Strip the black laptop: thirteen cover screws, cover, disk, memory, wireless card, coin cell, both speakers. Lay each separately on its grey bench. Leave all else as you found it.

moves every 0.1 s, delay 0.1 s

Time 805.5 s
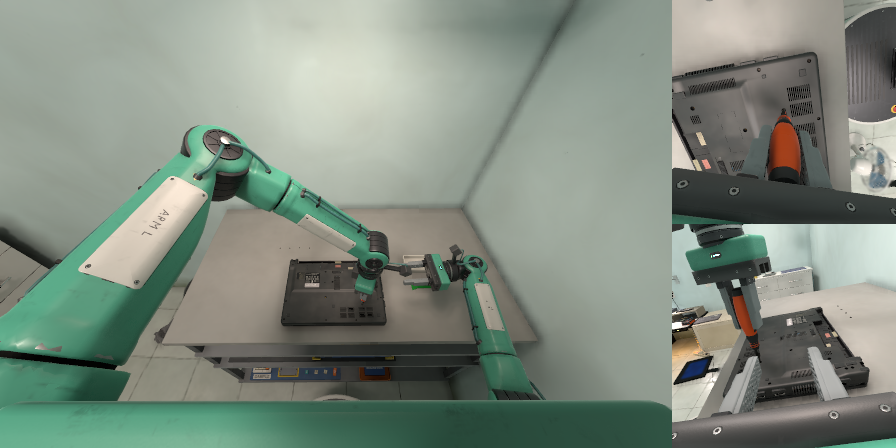C546 R555657349401512499499500600050e595647258 L523659332500600499473499404026e453543332 E500546

L499504499e524481493
L499504499501497500500e508498498
hold
hold
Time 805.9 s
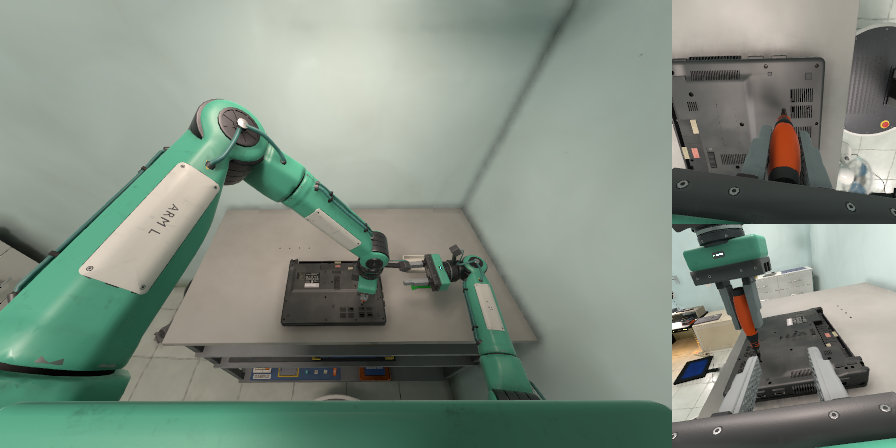C546 R554657349401512499499499600050e594647258 L523659332499600500481499402026e458537330 E500546

L499502499
L499498499501500500500e494505502
L499497499500517500500e485514505
L498498499500541500500e476526508
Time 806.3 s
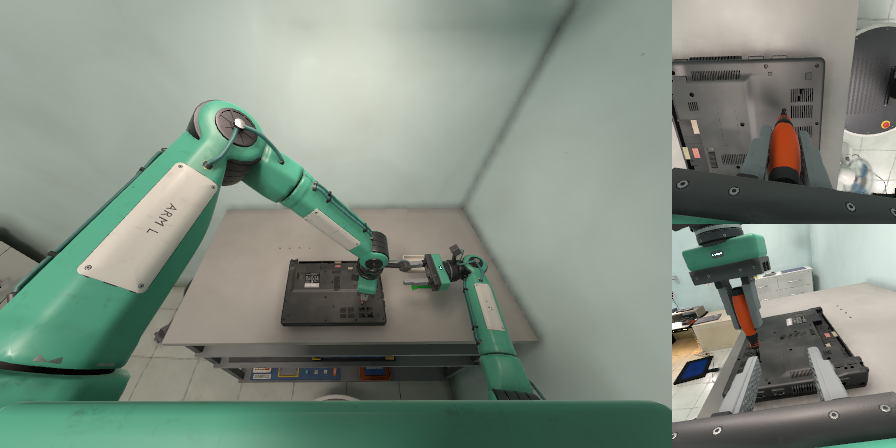C546 R554656349401512499499500600050e594647257 L523658332500600500471500404026e455538331 E500546

L498499499500555500500
L498499499500558500500
L500499499500560500500e496506501
L500499498500561500500
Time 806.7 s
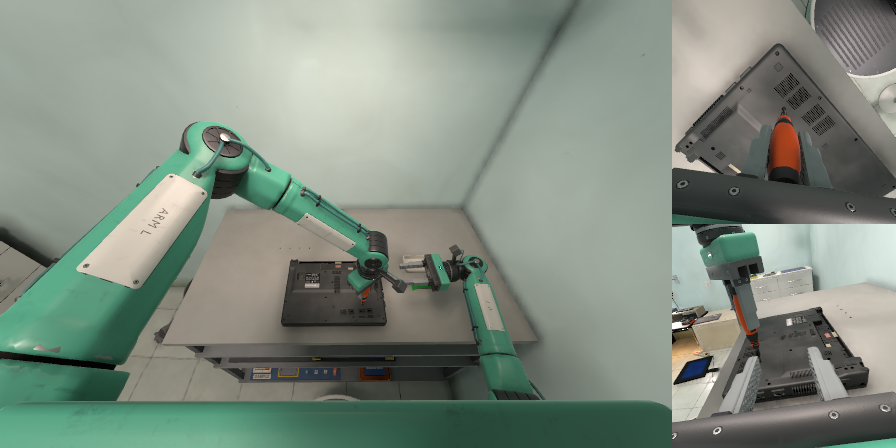C546 R555657349401512499499500600050e594647257 L523659332500600500409500459026e450545332 E500546

L499499499500560500500e495506501
L498499499500560500500e495506501
L499499499500560500500e499504500
Re500499502 L499499499500561500500
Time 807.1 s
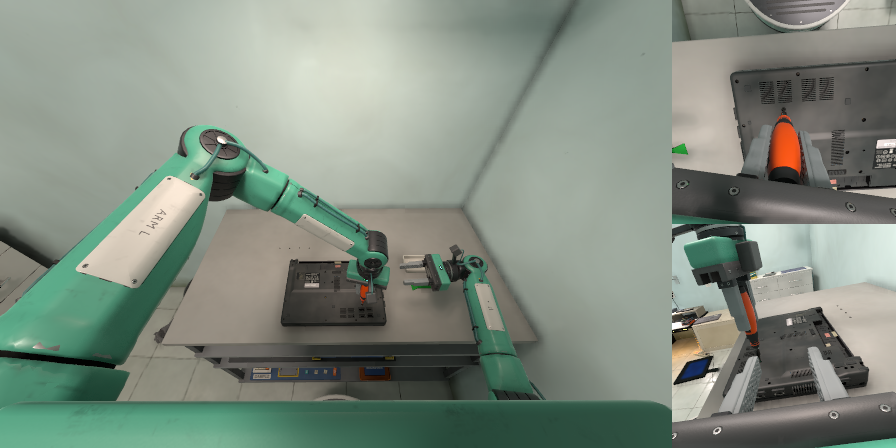C546 R554656349401512499499500600050e594647257 L523658332500600500411500545026e448546333 E500546

L500499499500561500500
L499499499500560500500e496506501
L498501498500560500500e497507501
Re499500502 L499499500500560500500e499503500
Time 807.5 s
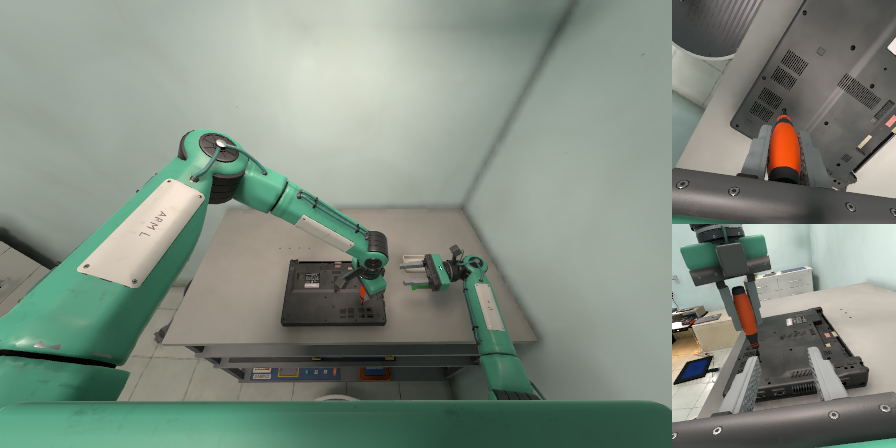C546 R554657349401512499499499600050e594647257 L522659332500600499479501598026e447549333 E500546

L500499500500561500500
L500499498500560500500e500504500
L499498499500560499500
L499499499500560500500e499501500
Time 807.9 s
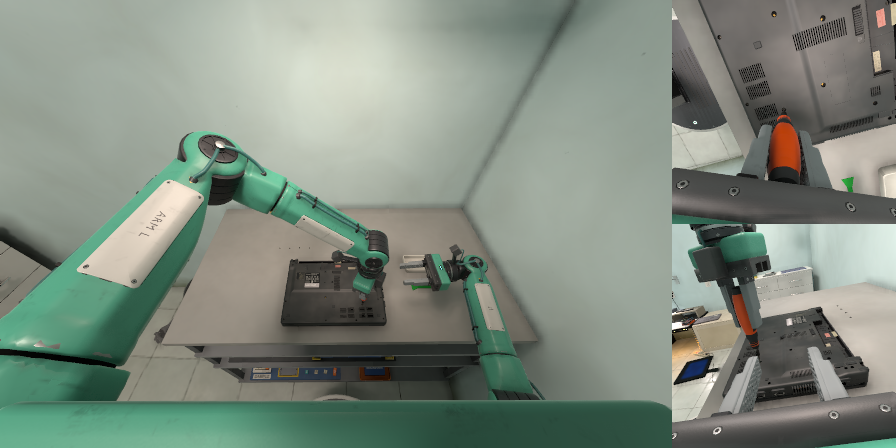C546 R554656349401512499499500600050e594647257 L523658332500600499564501577026e446549333 E500546

L498499499500561500500
L499499499500560500500e500502500
L499499499500560499500
L499499499500560499500e499501500
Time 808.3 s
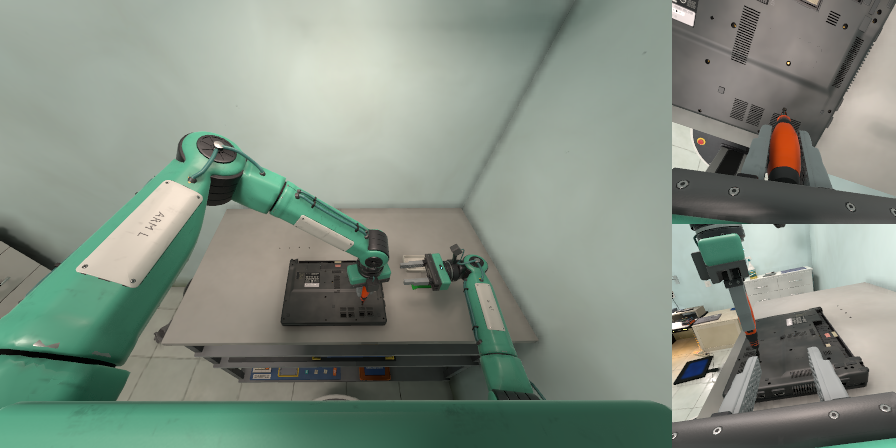C546 R554656349401512499499500600050e594647257 L523658332500600499600500498026e446550333 E500546

L499499499500560500500
L500499499501560500500e501501500
L499499499500560500500
L499499499500559500500e500502500
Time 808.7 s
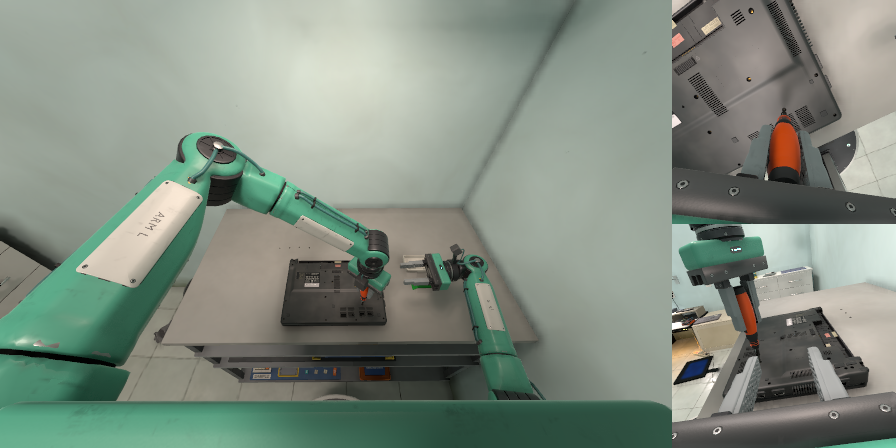C546 R554656349401512499499499600050e594647257 L523658332499600500561500421026e446550333 E500546

Re500498502 L499502499500543499500
L499505499
L499504499500486500500
L499504499500459500500
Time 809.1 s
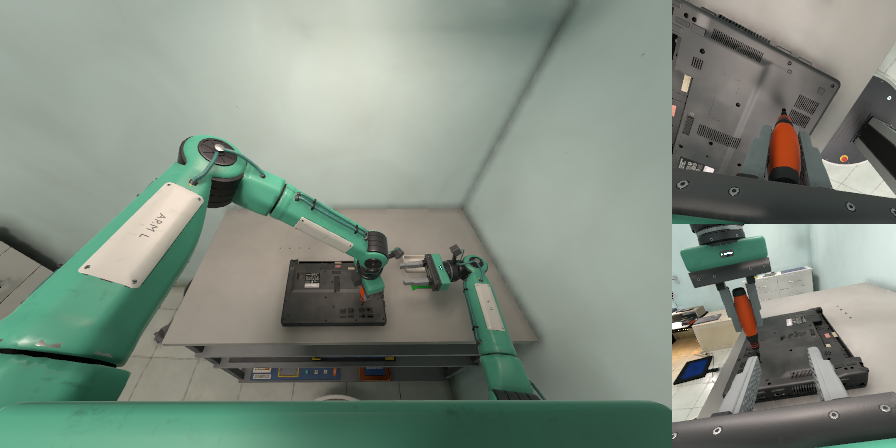C546 R555657349401512499499499600050e594647258 L523659332500600500536500407026e446551334 E500546

L499504499500444500500e502505500
L498504499500439500500e502504500
L498504499500438500500e501503500
L498504499500438500500e501503500
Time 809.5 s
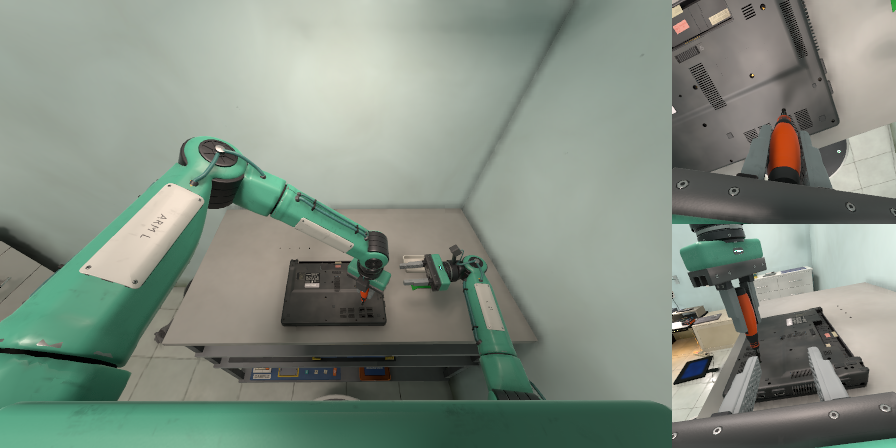C546 R555657349401512499499499600050e594647258 L523659332500600500594500466026e446551334 E500546

L498504499500439500500e501503500
L499504499500438500500e502503500
L499504499500438500500e501503500
L499504499500439500500e501503500
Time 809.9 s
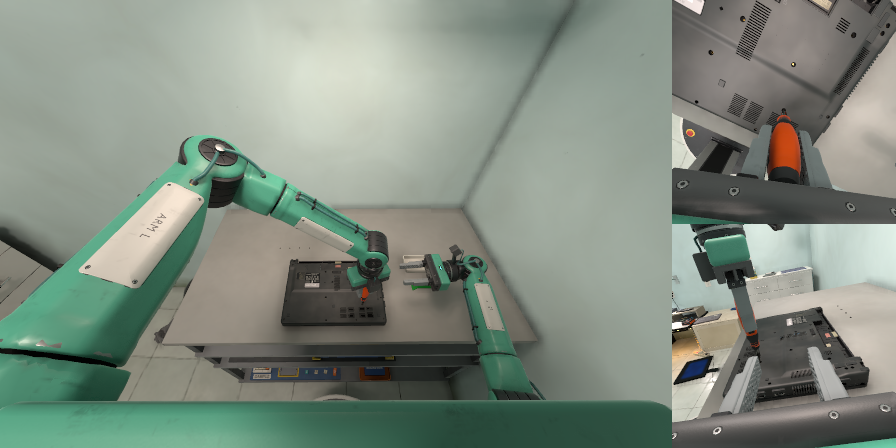C546 R555657349401512499499499600050e594647258 L523659332500600499585501552026e446551334 E500546

L499504498500438500500e501503500
L499504498500438500500e501503500
L499504498500438499500e501503500
L499504498500438499500e501502500
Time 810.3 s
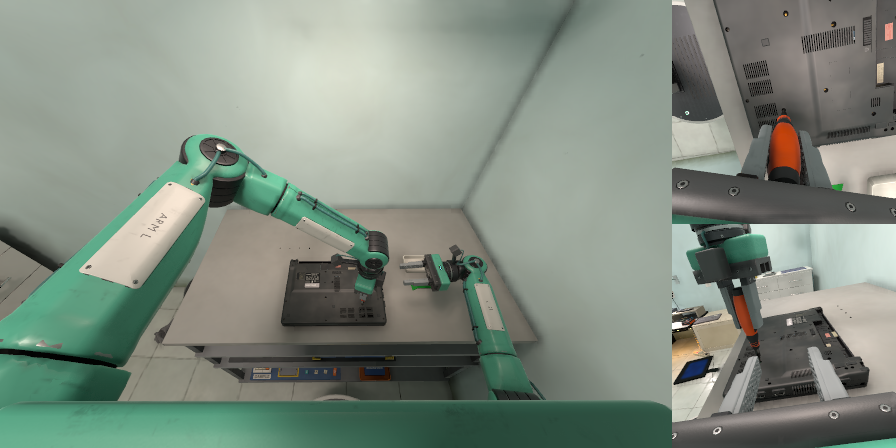C546 R555657349401512499499499600050e594647258 L523659332500600500513501599026e447550333 E500546

L499504499500438499500e501502500
L499504499500438500500e502504500
L499504499500438500500e502504500
L499504499500437499500e502503500
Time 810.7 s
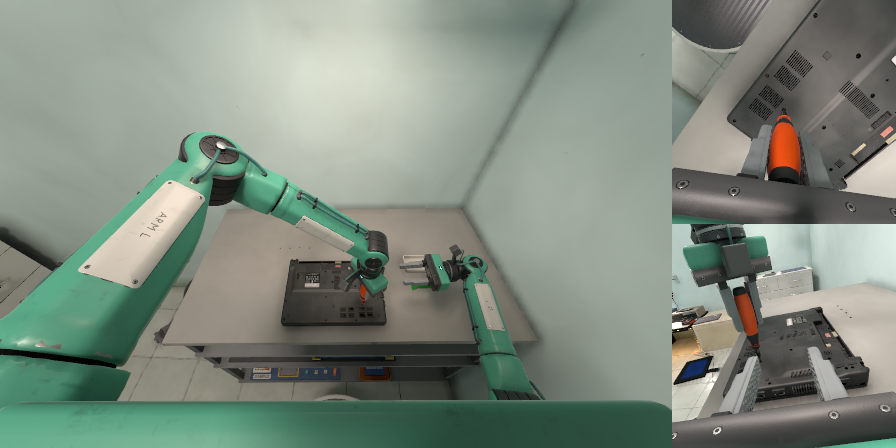C546 R555657349401512499499499600050e594647258 L523659332499600499431500572026e447549333 E500546

L499504499501438499500e502503500
L499504499501439500500e502503500
L499504499500438500500e501502500
L499504499500438499500e502503500
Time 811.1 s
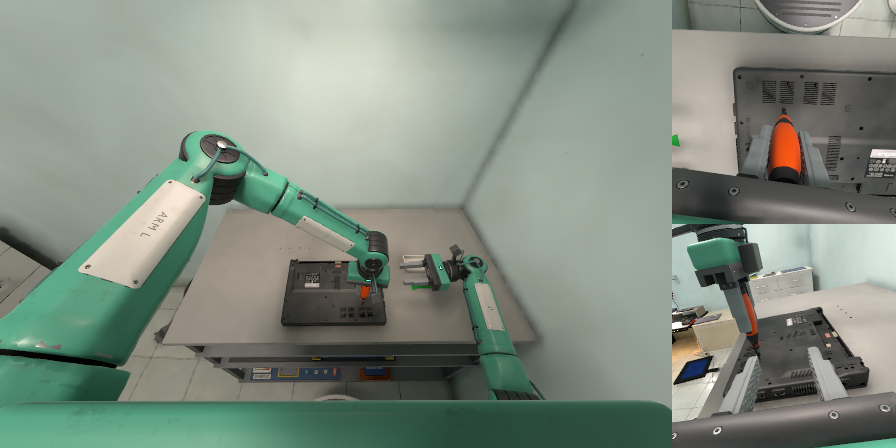C546 R555657349401512499499499600050e594647258 L523659332500600499400500490026e448549333 E500546

L499504499501439500500e502502500
L499504499501439500500e503502500
L499504499501449500500e503502500
Re500503502 L499504499500465500500e503501500
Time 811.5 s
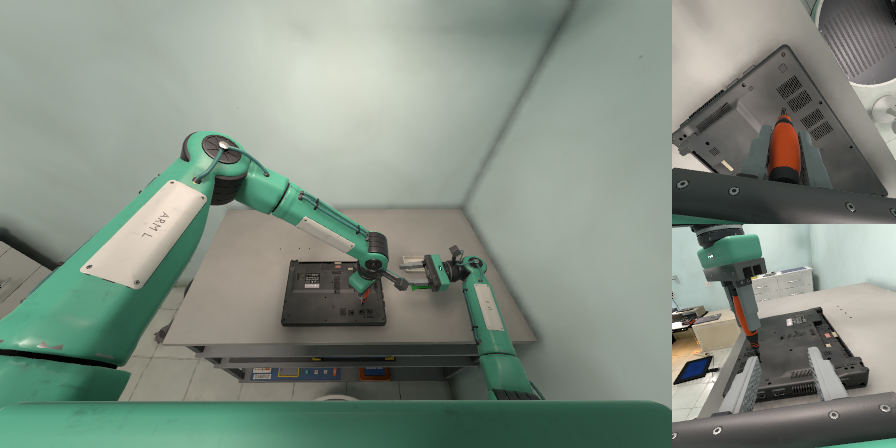C546 R555658349401512499499499600050e594647258 L523660332500600500440499420026e448549333 E500546

L499504500500474500500
L498504499501476500500
L499504498501477499500e511490498
L499503498500480499500e534466491
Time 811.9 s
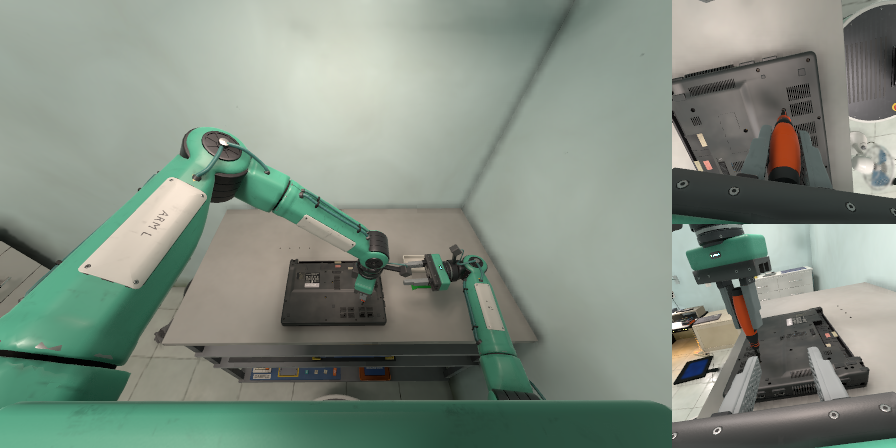C546 R555657349401512499499499600050e594647258 L523659332500600500471500404026e450546333 E500546

L499500499500488500500
L499498499
L499497499
hold
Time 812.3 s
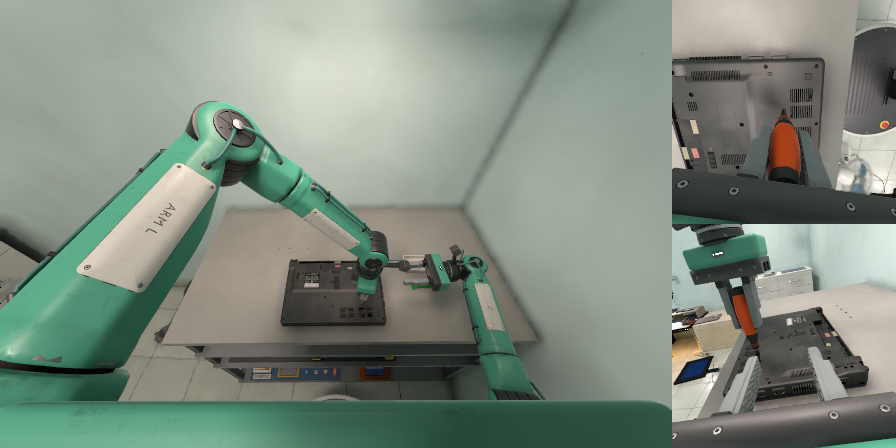C546 R554657349401512499499500600050e594647257 L522659332500600499481499402026e456537330 E500546

hold
L499499499
L499499499500507500500e495507502
L499499499500529500500e486517505
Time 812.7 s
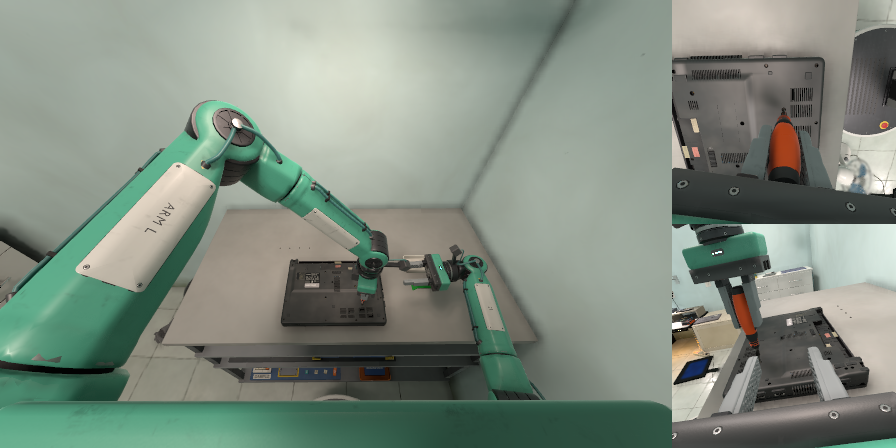C546 R554657349401512499499499600050e594647257 L522658332500600499477499403026e456538331 E500546

L498499499500550500500
L498500499500558500500e480525506
L499499499500559500500
L499500499500560499500e492512502
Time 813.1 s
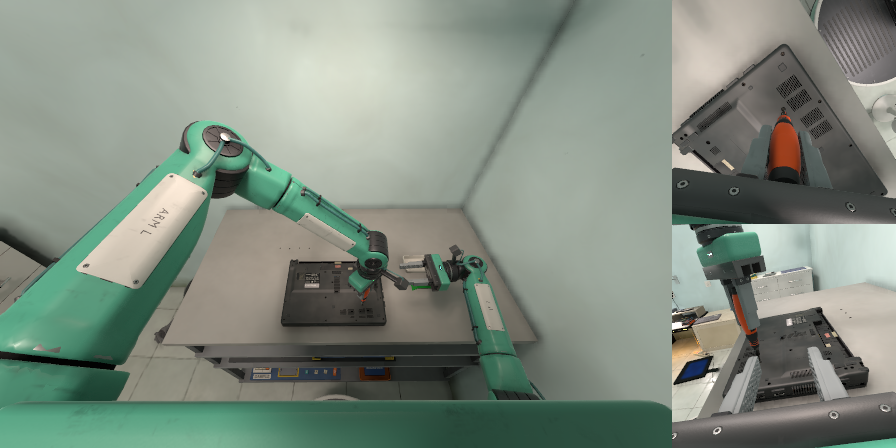C546 R555657349401512499499499600050e594647257 L522659332499600499414499449026e449547333 E500546

L500499499500560499500
L500499499500560500500e499504500
L499499499501560500500
L499499499500561500500e500502500
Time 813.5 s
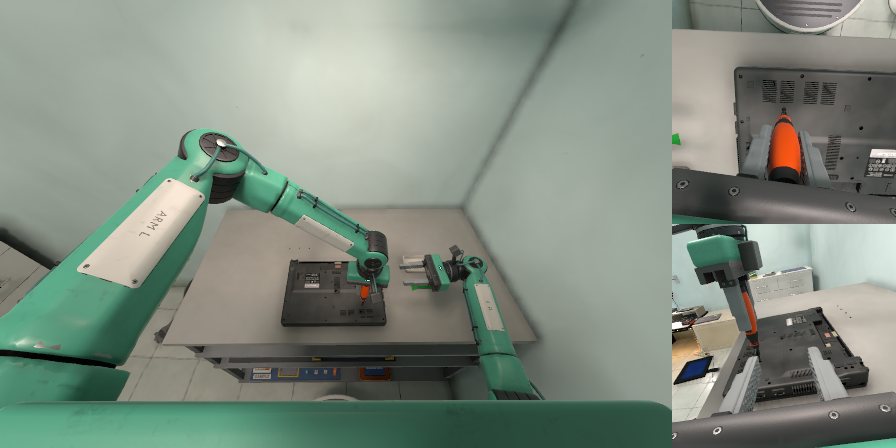C546 R554657349401512499499500600050e594647257 L523658332500600500406500535026e447548333 E500546

L498499499500560500500
L499499499500560500500
L499499499500561500500e499503500
L499499499500559500500
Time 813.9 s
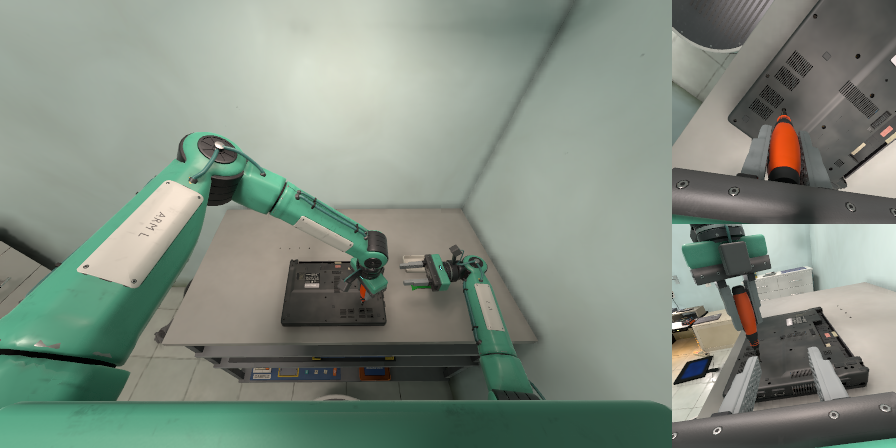C546 R554656349401512499499500600050e594647257 L523658332500600499470501595026e447549333 E500546

L499499499500559500500e500502500
L499499499500560500500
L499499499500560500500e500503500
Re499497503 L499499499500560499500
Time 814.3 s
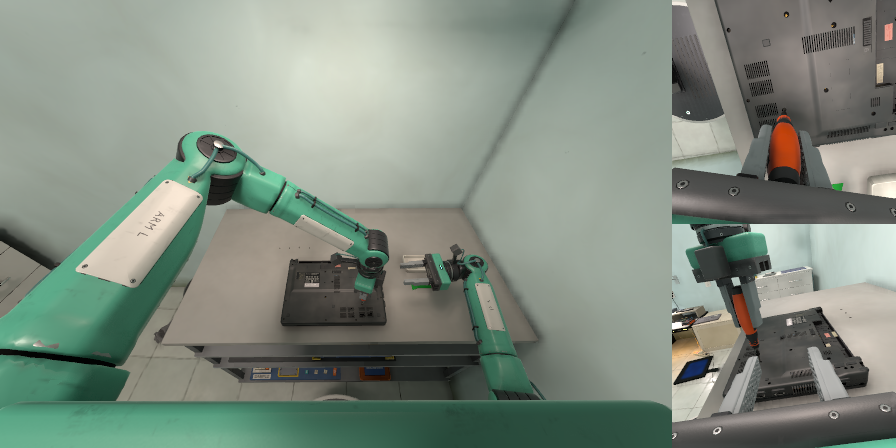C546 R554656349401512499499500600050e594647257 L523658332499600499555501584026e446549333 E500546

L499499499500560499500
L499499499501560500500e499502500
Re500500502 L499500499501560500500
L500498499500560500500
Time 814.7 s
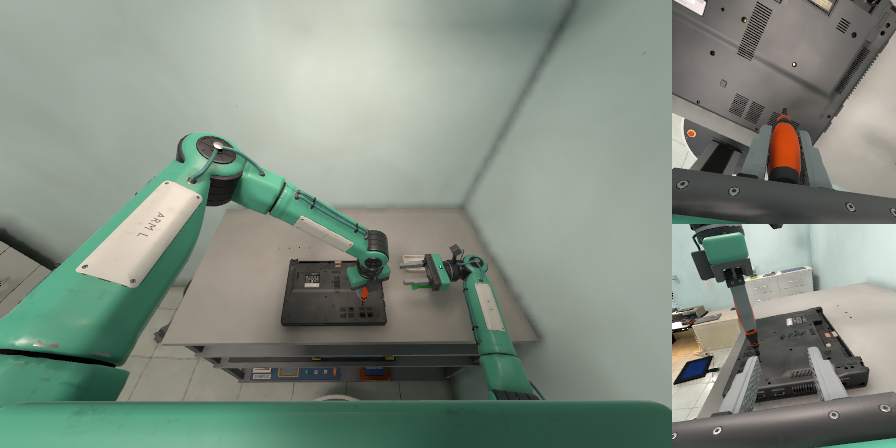C546 R554656349401512499499500600050e594647257 L523658332499600500600501509026e446549333 E500546

L499498499500560500500
L498501499500560500500e499503500
L499499500500560500500
L500498499500560500500e500501500
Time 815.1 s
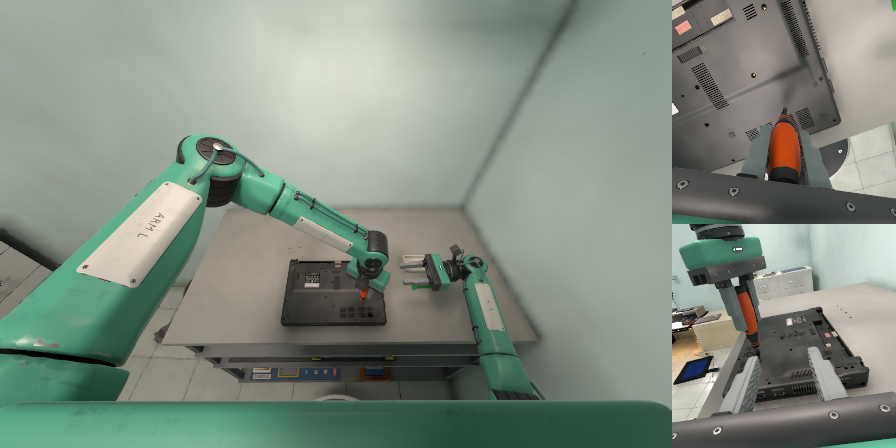C546 R554656349401512499499500600050e594647257 L523658332499600500569501428026e446550333 E500546

L500500499500552500500
L499503498500530500500
L499505498500503500500
L498504499500472499500e502503500
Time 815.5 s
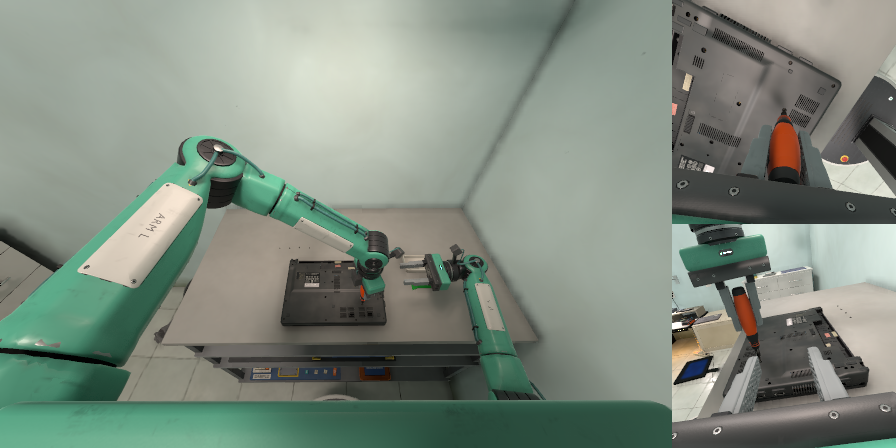C546 R554656349401512499499499600050e594647257 L523659332499600500530501405026e446551333 E500546

L498504499499449499500e502502500
L499504499499441500500
L499504499500438500500
L499504499500438500500e500503500
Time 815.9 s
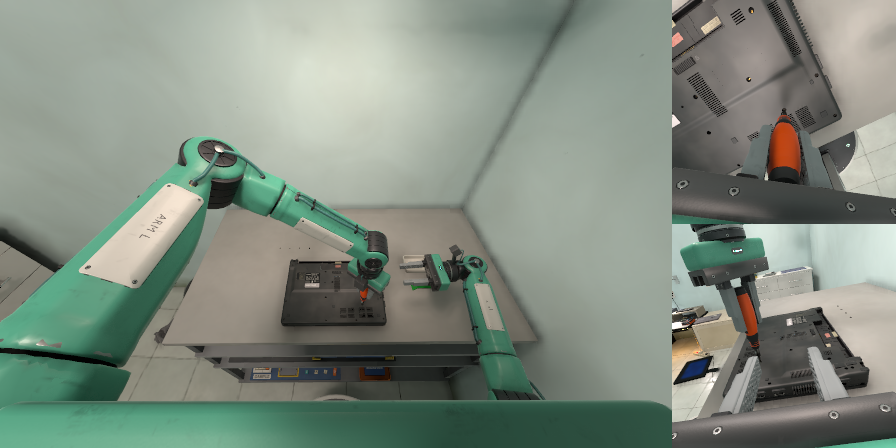C546 R555657349401512499499499600050e594647258 L523659332499600500589500455026e446552334 E500546

L498504499500438500500e501503500
L499504499500438500500e501503500
L499504499500438500500e501504500
L499504499500438500500e501503500
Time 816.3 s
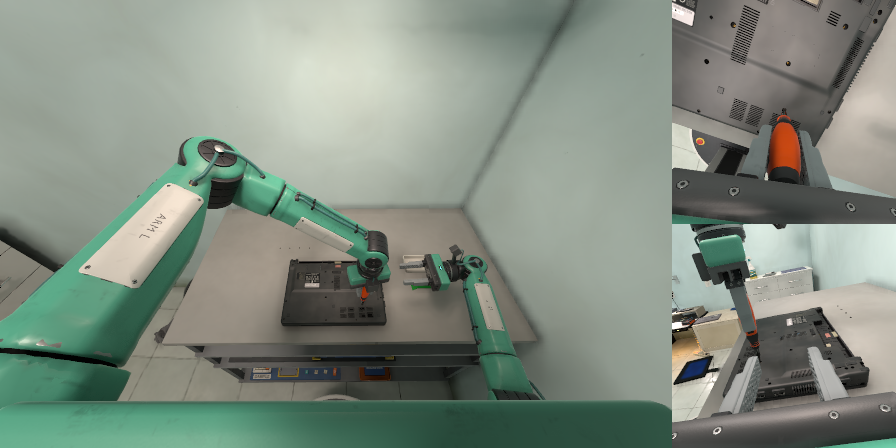C546 R555657349401512499499499600050e594647258 L523659332499600499591501542026e446551334 E500546

L498504499501438500500e501503500
L498504499501438500500e501502500
L498504499500438500500e501502500
L499504499500439500500e501503500
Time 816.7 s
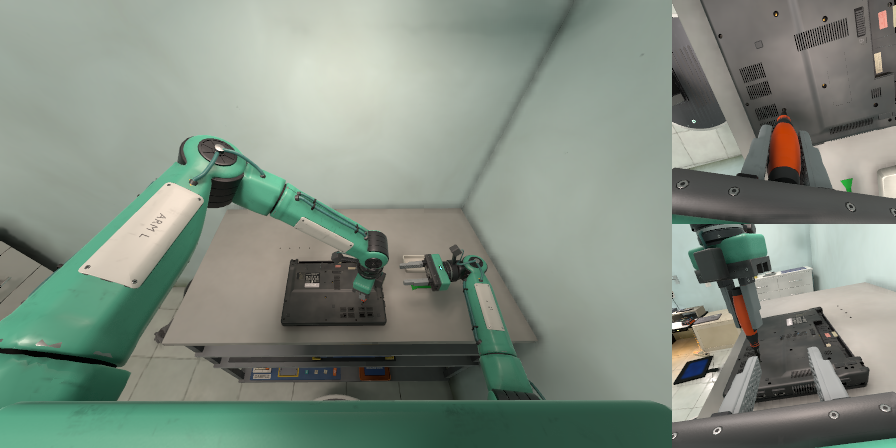C546 R555657349401512499499499600050e594647258 L523659332500600499524501597026e446551334 E500546

L499504499500438500500e501503500
L498504499501438500500e501503500
L498504499501438500500e501503500
L498504499500438500500e501502500
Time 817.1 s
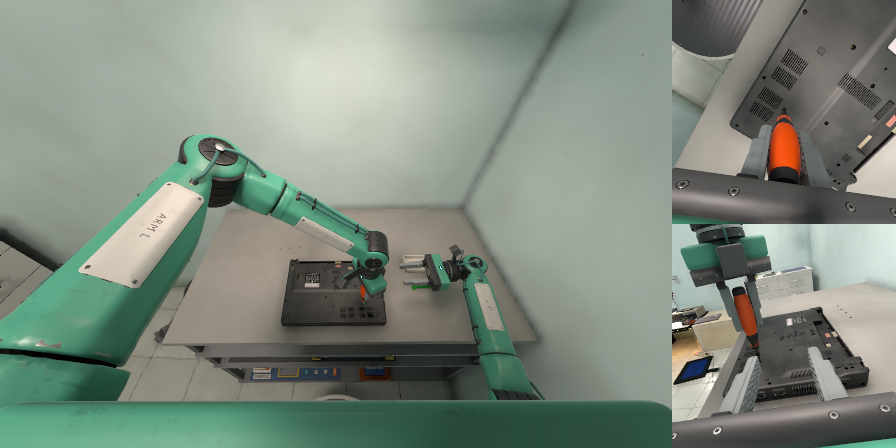C546 R554657349401512499499499600050e594647258 L523659332500600500439500579026e446550334 E500546

L498504499500438499500e502503500
L498504499500438500500e502504500
L499504499500438500500e502504500
L499504499500438500500e502503500
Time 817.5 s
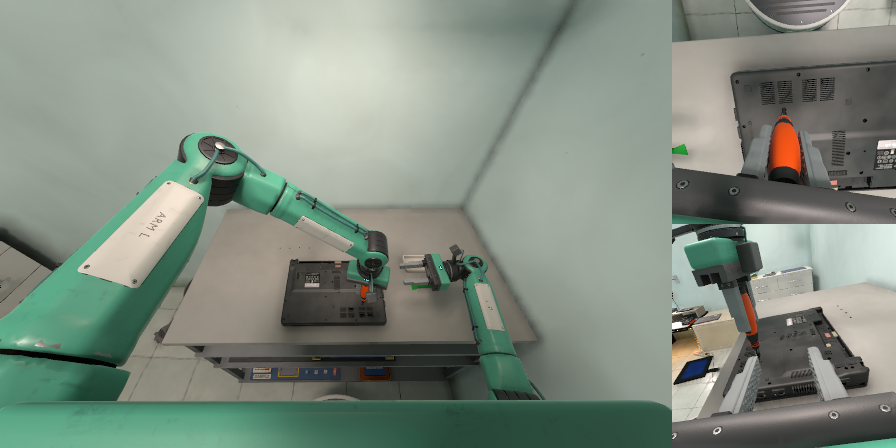C546 R555657349401512499499499600050e594647258 L523659332500600499400500502026e447550333 E500546

L498504499501439500500e501503500
L498504499501438500500e502504500
L498504499500443500500e501502500
L498504499500460500500e502502500
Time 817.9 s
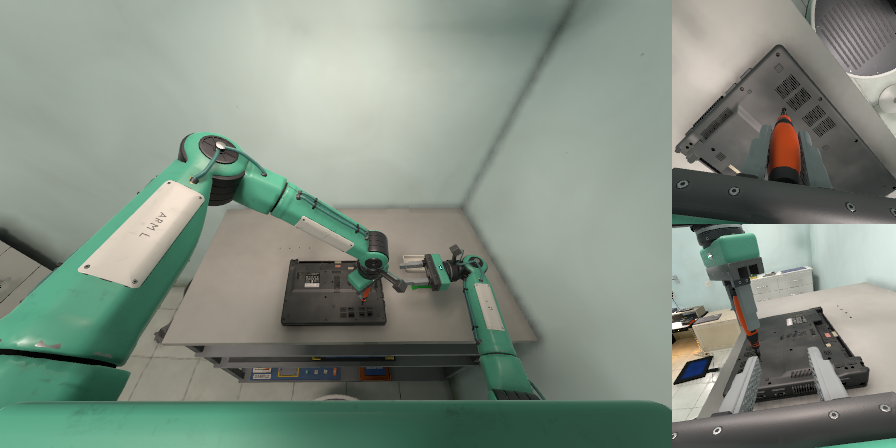C546 R555657349401512499499499600050e594647258 L523659332500600500434500425026e447550333 E500546

L498504499500474500500e501503500
L498504499500480500500e501503500
L498504499500481500500
L498504499501481500500
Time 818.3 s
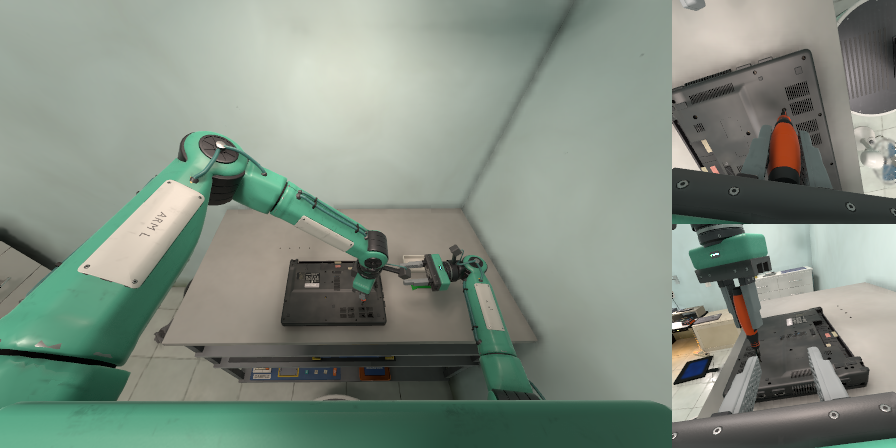C546 R554657349401512499499499600050e594647258 L523659332500600499462499408026e447549333 E500546

L499505497500482500500e518485497
L499503498500485500500e537462491
L499499499500491501500
L499497499
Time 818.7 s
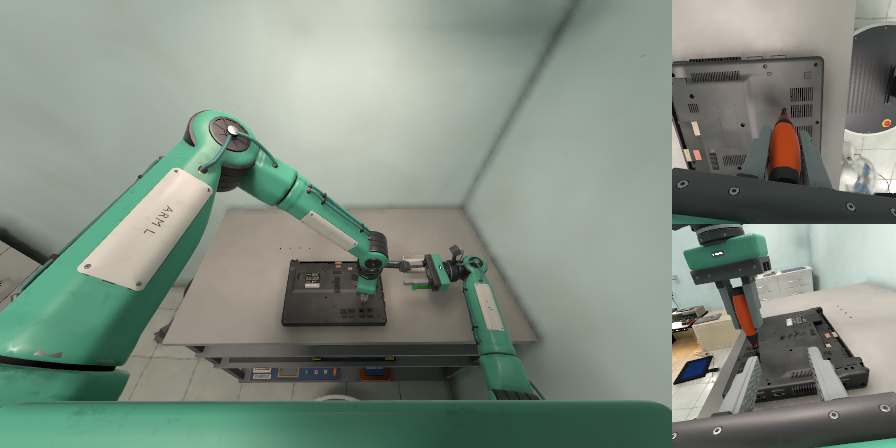C546 R554657349401512499499499600050e594647258 L523659332500600500480500402026e456539331 E500546

hold
hold
hold
hold
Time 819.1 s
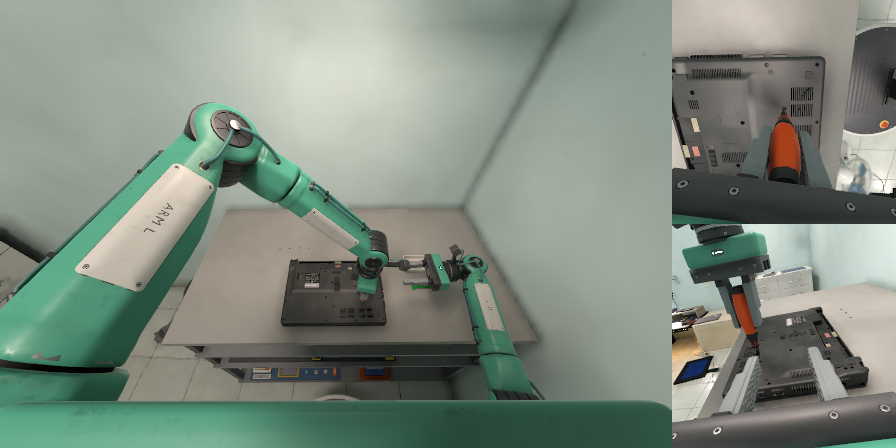C546 R554657349401512499499500600050e594647257 L522658332500600499481499402026e456538331 E500546

L500499499500525500500e489514504
L500499499500550500500
L498500500500559499500
L499499499500559499500e493509502
